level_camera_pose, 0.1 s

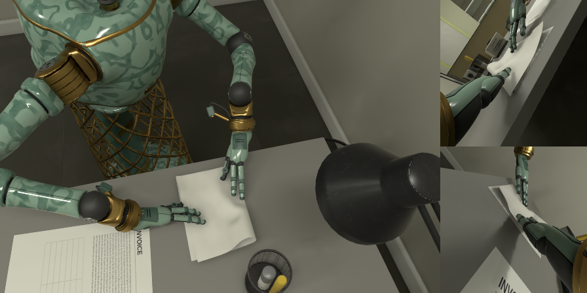R -122 772 274, 11 99 -13, 97 -8 22, 25, tips 47 87 62, 23 121 78, 4 129 86. L 51 777 432, 10 98 -15, 5 15 99, 25, tips 47 -87 62, 22 -122 80, 3 -129 86. Camera 1505, 0 84 55, 100 0 0
R469693318511599487597492522025t500500500i500500500m500500500 L513694358510598485505515599025t500500500i500500500m500500500

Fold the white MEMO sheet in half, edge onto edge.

R469694318508599487597495522010t499500500i500499502m502493507 L513696358510598486505514599023t500501500i500500499m500500499
